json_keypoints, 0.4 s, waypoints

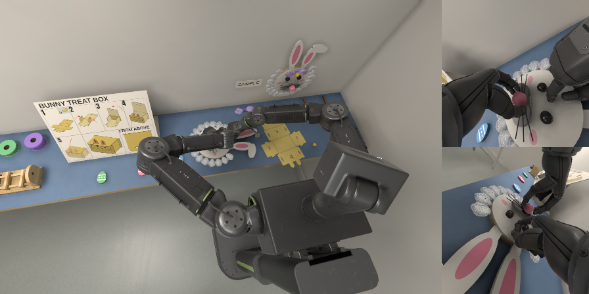R 479 79 23, 0 4 -100, 6 100 4, 0, tips 28 66 79, 24 92 102, 5 34 54, -9 31 49, -19 31 46. L 473 185 60, 0 0 -100, -90 -43 0, 32, tips 13 -17 104, 20 -62 105, 6 -62 105, -8 -34 56, -18 -33 50. Base. Camera 20 296 1019, 39 -14 -91, -20 -98 7
{"right": {"points": [479.5, 74.0, 142.7, 478.9, 68.5, 22.4, 480.0, 88.5, 23.2], "thumb": [27.8, 65.6, 79.0], "index": [24.0, 92.3, 102.0], "middle": [4.6, 33.6, 53.8], "ring": [-8.7, 31.4, 49.4], "little": [-18.7, 31.3, 45.6]}, "left": {"points": [472.6, 184.6, 180.0, 449.5, 173.6, 59.9, 496.4, 196.0, 60.1], "thumb": [13.1, -17.2, 104.5], "index": [20.0, -61.5, 105.1], "middle": [5.6, -62.0, 105.1], "ring": [-8.3, -34.1, 55.7], "little": [-18.0, -32.7, 49.8]}, "base": [0.0, 0.0, 0.000]}

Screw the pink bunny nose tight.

{"right": {"points": [479.8, 75.9, 135.4, 479.3, 66.4, 15.4, 480.4, 86.4, 15.5], "thumb": [27.9, 65.6, 79.0], "index": [22.6, 78.1, 105.4], "middle": [4.9, 33.7, 54.4], "ring": [-8.8, 31.4, 49.4], "little": [-18.5, 31.4, 45.5]}, "left": {"points": [475.0, 185.4, 179.4, 454.4, 176.5, 59.6, 492.7, 194.9, 59.2], "thumb": [13.1, -22.2, 104.5], "index": [20.0, -56.5, 105.1], "middle": [5.6, -57.0, 105.1], "ring": [-8.3, -33.7, 55.3], "little": [-17.7, -32.8, 49.4]}, "base": [0.0, -0.2, 0.000]}
